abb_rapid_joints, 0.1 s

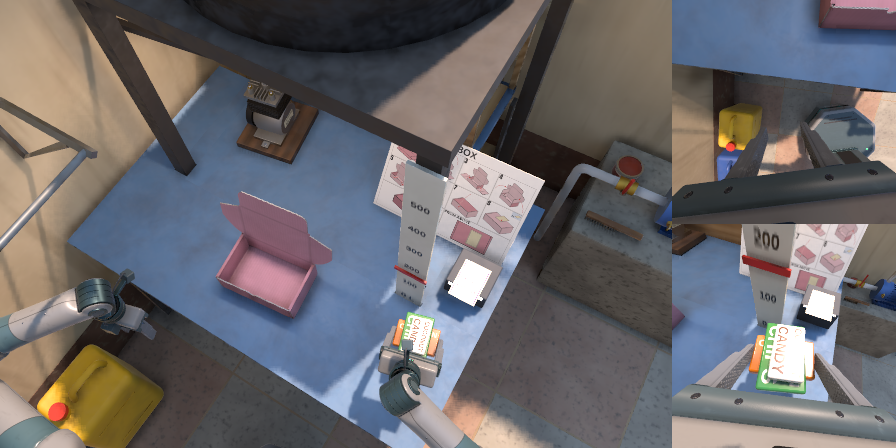R joints 34 47 -29 138 -147 101 52, 586 -297 125, 68 -3 -73, -3 -100 0, 109. L joints 79 77 -73 132 92 -96 54, 419 400 138, 0 0 -100, 0 -100 0, 60. Torso joints 620. Base. Camera 198 -297 1548, 41 18 -89, 28 -96 -7
T_ROB_R: MoveAbsJ [33.7,46.8,-29.0,137.9,-147.0,100.9,52.0], vmax, fine, tool0;
T_ROB_R: g_MoveTo 109.4;
T_ROB_L: MoveAbsJ [78.6,77.2,-72.7,131.7,92.2,-96.5,54.2], vmax, fine, tool0;
T_ROB_L: g_MoveTo 60.0;
Set_torso [620.2];
Set_base [0.0,0.0,0.0];

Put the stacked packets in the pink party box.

T_ROB_R: MoveAbsJ [33.6,46.9,-28.9,138.0,-147.0,100.8,52.0], vmax, fine, tool0;
T_ROB_R: g_MoveTo 104.6;
T_ROB_L: MoveAbsJ [78.7,77.1,-72.7,131.9,92.2,-96.6,54.5], vmax, fine, tool0;
Set_base [14.6,45.0,-1.9];
